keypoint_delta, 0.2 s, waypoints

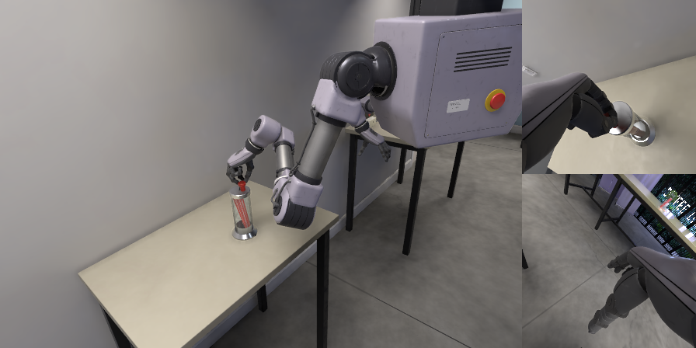R 465 629 1373, -2 100 6, 93 4 -38, 96, tips 15 -12 123, 26 105 124, 5 106 125, -16 106 122, -40 102 103. L -107 535 1036, 0 100 0, 97 0 -23, 4, tips 16 -35 123, 20 -45 122, 5 -63 125, -11 -40 59, -27 -37 54. Base. Camera 763, -3 45 89, 100 8 0

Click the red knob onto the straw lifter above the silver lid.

L500497500496499501504499499t501477491i499507496m500517492r500499498l500499499 B500500500
